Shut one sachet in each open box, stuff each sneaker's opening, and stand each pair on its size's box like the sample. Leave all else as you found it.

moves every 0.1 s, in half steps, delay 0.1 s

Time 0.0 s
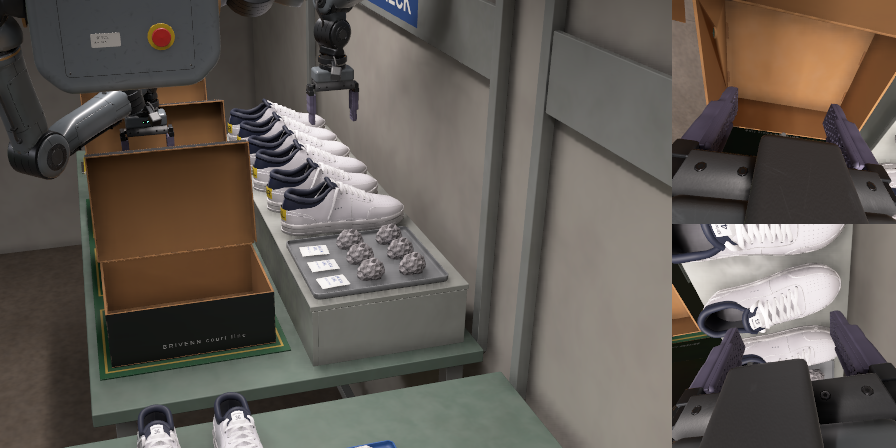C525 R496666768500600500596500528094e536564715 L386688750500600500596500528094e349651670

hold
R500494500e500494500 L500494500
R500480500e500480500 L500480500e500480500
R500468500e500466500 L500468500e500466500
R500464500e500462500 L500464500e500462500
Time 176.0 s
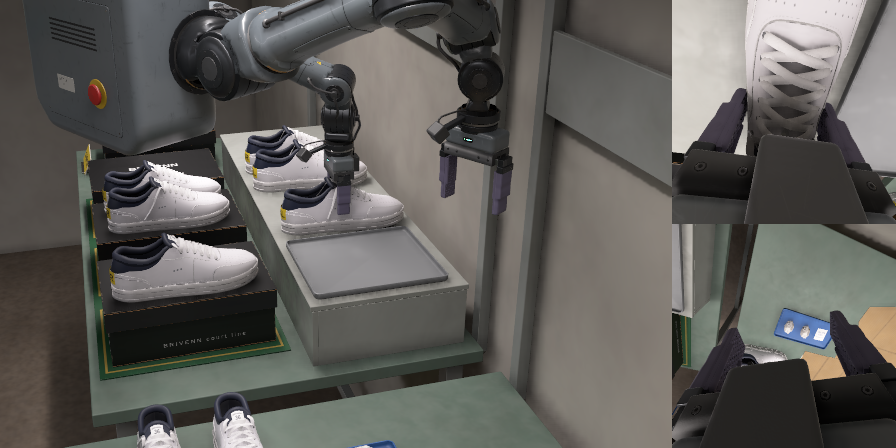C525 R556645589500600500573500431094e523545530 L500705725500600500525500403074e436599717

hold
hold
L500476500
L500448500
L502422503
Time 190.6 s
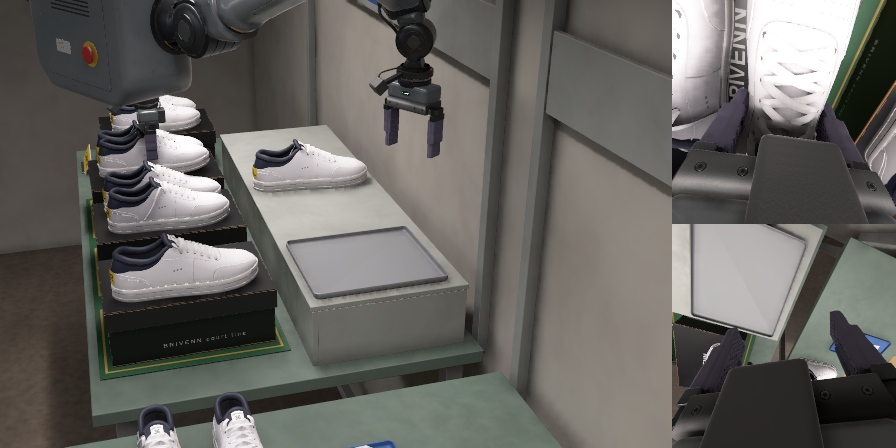C525 R536645657500600500573500431094e503545598 L373705810500600500530500404073e315590806

L501510502
hold
L500500500
hold
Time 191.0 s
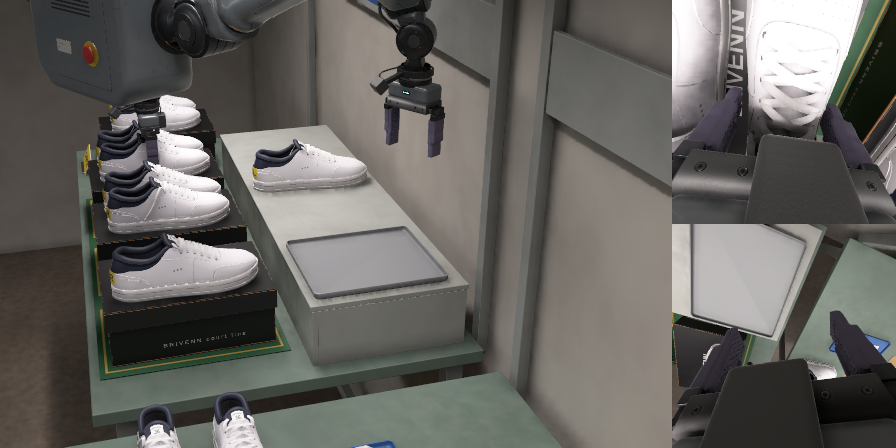C525 R536645657500600500573500431094e503545598 L373706810500600500530500404094e315590806

hold
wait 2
L500472500
L500442500
L506420501
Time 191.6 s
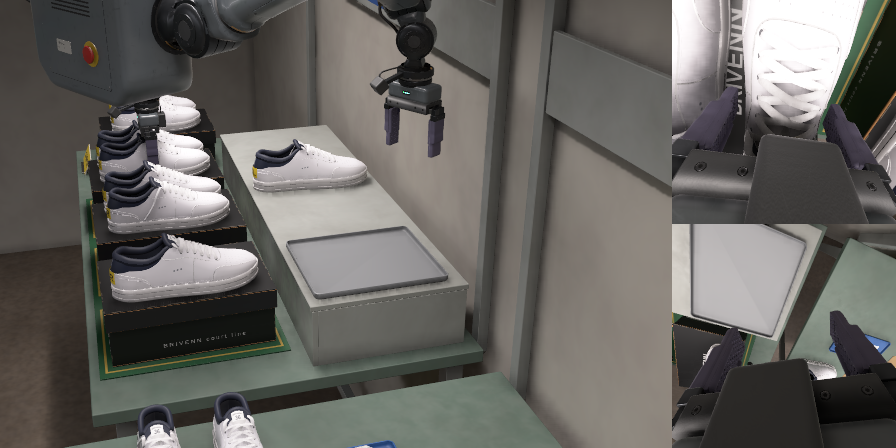C525 R536645657500600500573500431094e503545598 L373702810500600500529500404094e313588805

L517408496
L538410492
L556422488
L577444484e566480534
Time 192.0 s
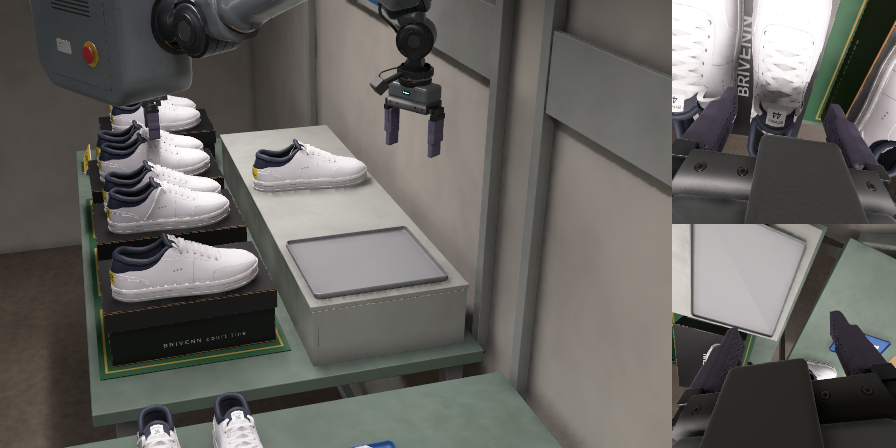C525 R536645657500600500573500431094e503545598 L379683809500600500530500404094e313584805

L593466481e590480540
L601484481500502500500e602488537
L600496479e605498528
L600500479500502500500e607498522
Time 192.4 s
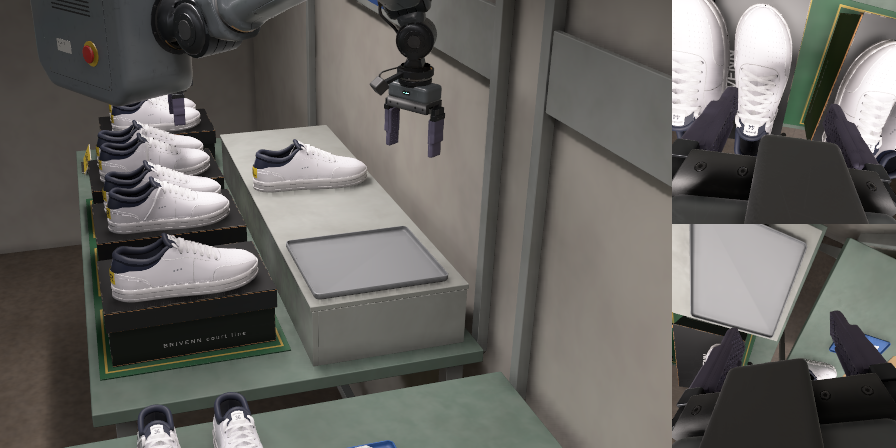C525 R536645657500600500573500431094e503545598 L399676805500600500529500404094e335582813

L602500478
L602500478500502500500e609492507
L600500479e610480499
L600498482e603488491
